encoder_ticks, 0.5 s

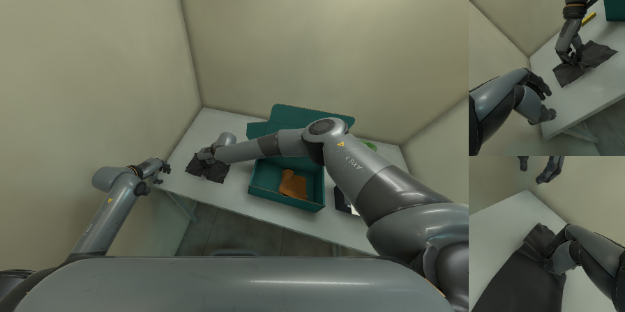R joints 74 17 -105 73 78 -18 7, 539 137 17, 0 1 -100, 30 95 0, 0, tips 16 36 124, 24 52 125, 6 52 124, -13 40 59. L joints -23 33 -4 128 31 -56 0, 441 303 93, 9 -3 -100, -95 28 -10, 30, tips 17 -24 124, 26 -70 124, 6 -70 124, -15 -70 121. Torso joints 759. Base. Head 0 54. Camera 121 0 684, 58 0 -81, 0 -100 0
2889,2241,858,2878,2939,1843,2122,0,16,36,124,24,52,125,6,52,124,-13,40,59,1786,2429,2004,3504,2401,1411,2045,30,17,-24,124,26,-70,124,6,-70,124,-15,-70,121,759,0,0,2048,2049,2666

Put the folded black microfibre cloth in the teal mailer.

2939,2295,869,2967,2918,1817,2179,0,18,54,117,23,42,121,6,44,121,-13,42,57,1787,2428,2004,3501,2402,1412,2044,30,17,-25,124,25,-69,125,6,-70,124,-14,-70,121,760,0,0,2048,2049,2666
